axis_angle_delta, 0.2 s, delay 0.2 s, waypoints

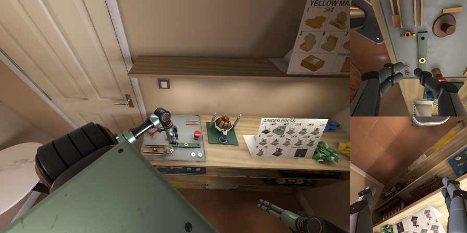R 420 -269 1036, 25 0 -97, 0 100 0, 126, tips 0 -75 146, 12 74 147, -12 74 147. L 424 319 1014, 14 -31 -94, 86 51 -4, 20, tips 0 19 145, 12 -18 147, -12 -18 147. Base. Head 41 48. Camera 112 54 1705, 50 44 -74, 66 -75 0

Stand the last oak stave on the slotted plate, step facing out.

right position: 0.0 0.0 0.0
left position: -6.0 3.3 -2.6; rotation: -0.77 -0.50 0.40 15.3; thumb: 0.0 0.0 0.0; index: 0.0 0.0 0.0; middle: 0.0 0.0 0.0
base: 0.1 -0.1 0.0
head: -0.1 0.0
